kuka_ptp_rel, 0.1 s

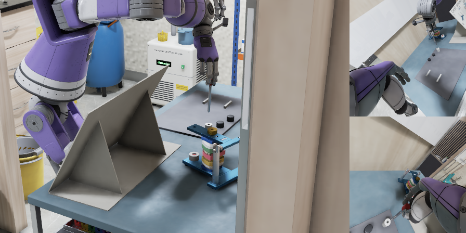R joints 128 32 -112 106 78 -104 144, 490 -182 191, 0 0 -100, 28 -96 0, 7, tips 15 36 124, 24 60 125, 6 57 124, -10 41 58. L joints 97 76 -56 113 100 -73 -8, 448 264 293, 0 0 -100, -70 71 0, 58, tips 14 -10 124, 23 -83 126, 6 -83 125, -10 -40 66. Torso joints 468. Base. Camera 647 -1857 798, -15 90 -40, 99 16 0

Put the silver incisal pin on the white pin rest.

R: PTP_REL {A1 3.62, A2 1.52, A3 -1.99, A4 0.50, A5 1.83, A6 0.65, A7 -1.42}
R: GRIP(0.0)
R: SET_middle({middle_x 0.0, middle_y 1.1, middle_z 0.1})
L: PTP_REL {A1 0.26, A2 -0.03, A3 -0.48, A4 -0.05, A5 -0.02, A6 0.16, A7 -0.01}
L: GRIP(58.5)
